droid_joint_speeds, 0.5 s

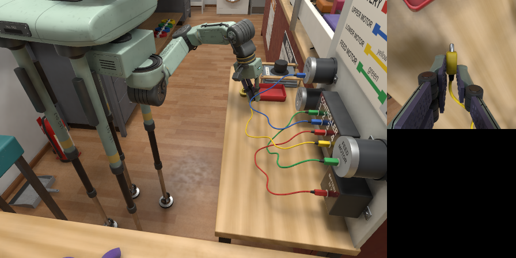R joints -94 96 62 130 -100 -95 -108, 584 167 76, 29 3 -96, 89 -36 26, 12. Torso joints 573. Base. Camera 658 -647 598, -29 70 -65, 94 35 -4

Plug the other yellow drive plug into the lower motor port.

[0.07, -0.22, -0.04, -0.21, -0.02, 0.11, 0.79, 1.00, 0.001, 0.000, 0.000, 0.000]
